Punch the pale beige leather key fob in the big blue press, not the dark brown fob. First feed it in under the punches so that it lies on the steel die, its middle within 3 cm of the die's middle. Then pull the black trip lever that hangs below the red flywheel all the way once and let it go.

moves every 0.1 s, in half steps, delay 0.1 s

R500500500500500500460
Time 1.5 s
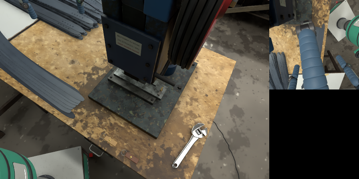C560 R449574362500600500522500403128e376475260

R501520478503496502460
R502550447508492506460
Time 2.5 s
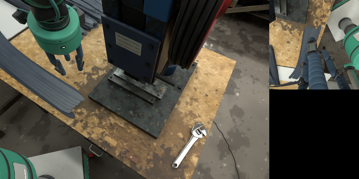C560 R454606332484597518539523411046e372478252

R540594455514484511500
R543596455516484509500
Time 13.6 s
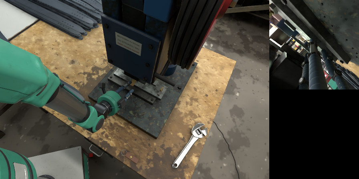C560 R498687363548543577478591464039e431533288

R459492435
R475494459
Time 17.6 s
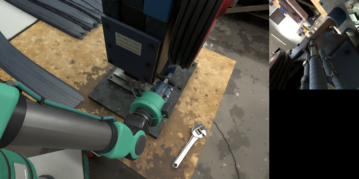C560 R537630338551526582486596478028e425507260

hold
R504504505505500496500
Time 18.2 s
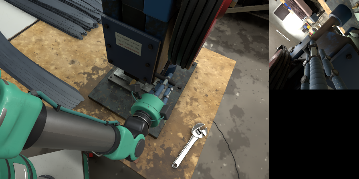C560 R538632339552518583491598485027e432514262

R517526530521500488500
R517522527517500490500
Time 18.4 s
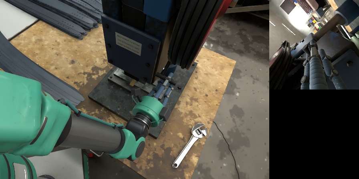C560 R540635343553503585498600497027e438522265

R513518522512500494500
R510512517505500496500
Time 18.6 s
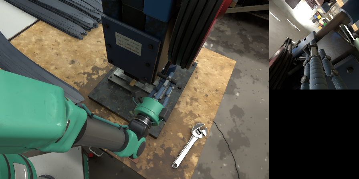C560 R541637345553495585503600504027e443529267

R508512516500500500500
hold
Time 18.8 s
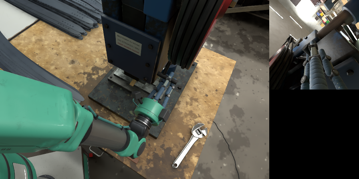C560 R542637345553491584505600508027e444531268

hold
R500502500486500509500
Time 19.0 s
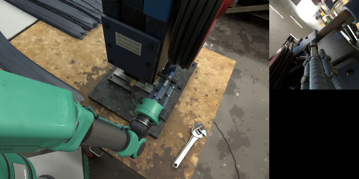C560 R542637345553490584505600508027e445532268

R492492487475498517500
R483480475469500519500
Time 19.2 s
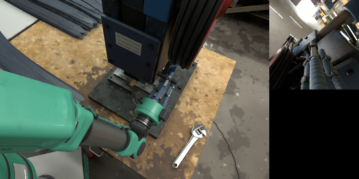C560 R542637345553494584503600505027e443529267

R483476475471500519500
R487476478474500515500
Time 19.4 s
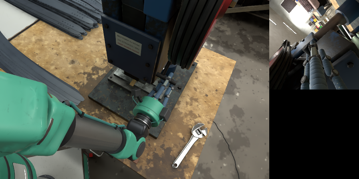C560 R539634342553507585496600494027e436520264

R487478480479500512500
R494488491488500506500
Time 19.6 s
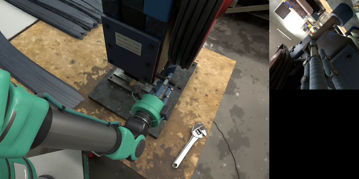C560 R538631339552519584490598484027e430512261

hold
hold
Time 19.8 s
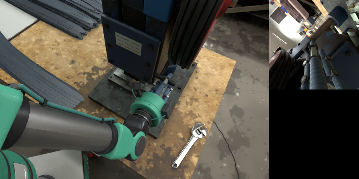C560 R537630338551525582487597479027e426508260

R500502500500500500540
R500502500500500500540
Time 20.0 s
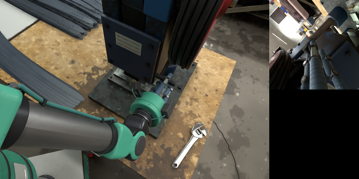C560 R537630338551525582487597479027e426508260

R500502500500500500540
R502500501500500500540
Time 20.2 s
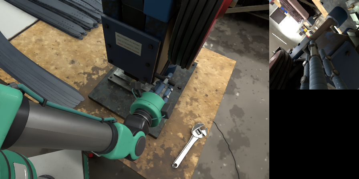C560 R537630338551525582487597479029e426508260

R499498502500500500532
hold
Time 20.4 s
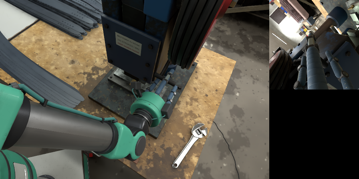C560 R537630338551525582487597479067e426508260

R500500500
hold
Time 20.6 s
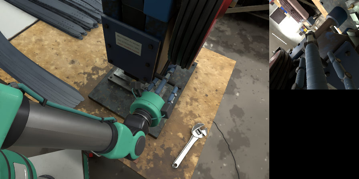C560 R537630338551525582487597479080e426508260

R498498493
R476486462
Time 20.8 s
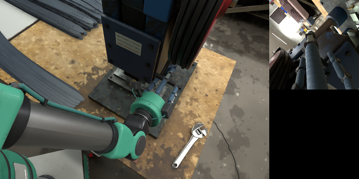C560 R537630338551525582487597479080e426508261

R455476427
R443468408
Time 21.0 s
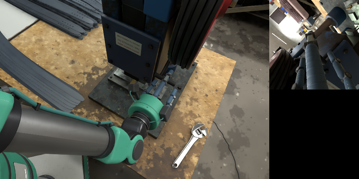C560 R534628333551525582487597479080e424507259

R443470408499500502500
R443470408
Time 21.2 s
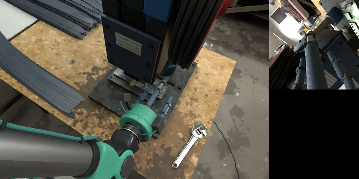C560 R529626325551525582487597479080e418503254

R445468412
R466482445
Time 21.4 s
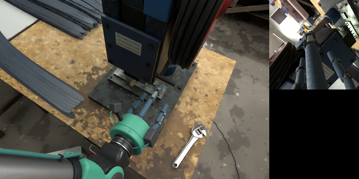C560 R522622313552525582486597479080e412500250

R488494479
hold
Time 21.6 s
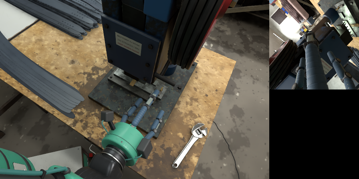C560 R518620309551525582486597479080e407497248

hold
hold
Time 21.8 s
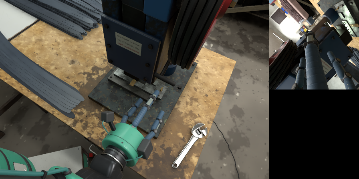C560 R519620309551526582486597479080e407497247

hold
hold
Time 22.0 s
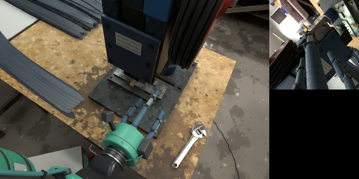C560 R519620309551526582486597479080e407497247

R500500500498500499500
hold
hold
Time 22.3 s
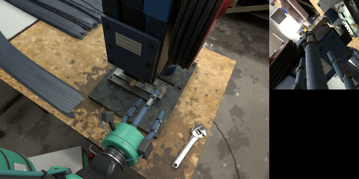C560 R519621309551526582487597478080e407497247

hold
hold
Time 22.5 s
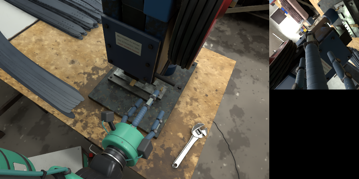C560 R519621309551526582487597478080e407497247

hold
hold
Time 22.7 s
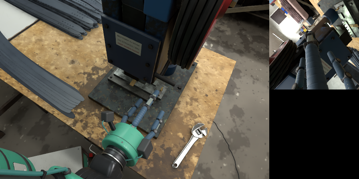C560 R519621309551526582487597478080e407497247

hold
hold
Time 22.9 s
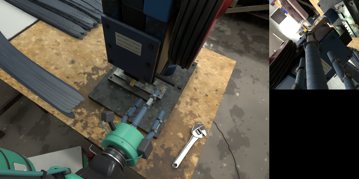C560 R519621309551526582487597478080e407497247

done
